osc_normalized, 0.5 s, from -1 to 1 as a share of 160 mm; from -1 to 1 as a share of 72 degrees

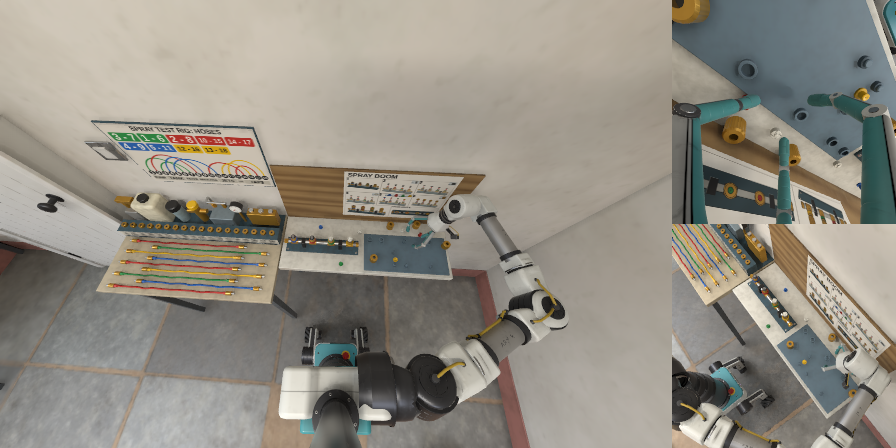R 567 -354 36, 4 26 -96, -23 94 25, 70, tips 0 -41 199, 36 21 199, -35 21 200. Base. Camera 123 -10 981, 47 1 -88, 1 -100 -1

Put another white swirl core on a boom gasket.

[0.004, -0.001, -0.064, 0.000, 0.000, 0.000, 0.20, 0.000, 0.000, 0.000, 0.000, 0.000, 0.000, 0.000, 0.000, 0.000, 0.000, 0.000, 0.000]
